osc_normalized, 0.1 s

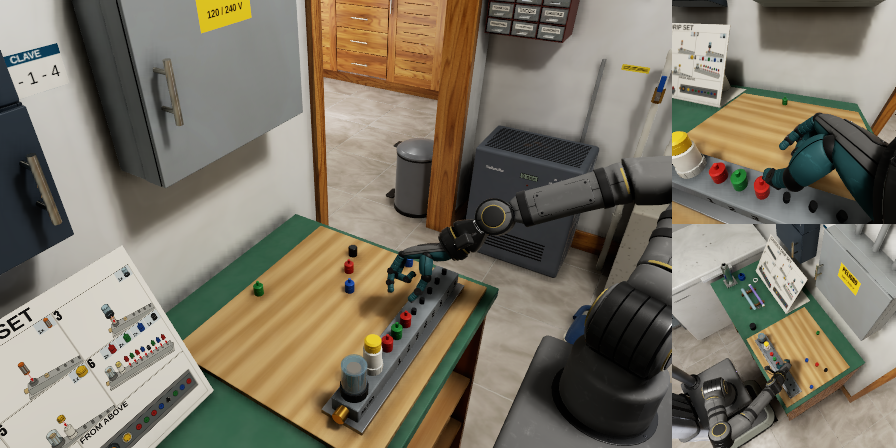R 420 -20 931, 4 66 -75, 99 -10 -3, 20, tips 13 17 104, 13 62 105, 5 37 62. Base. Camera 113 639 1579, 47 -68 -57, -83 -55 -2

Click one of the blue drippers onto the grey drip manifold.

[0.106, -0.076, -0.023, -0.001, -0.003, -0.064, 0.52, 0.000, 0.000, 0.000, 0.000, 0.000, 0.000, 0.000, 0.000, 0.000, 0.000, 0.000, 0.000]
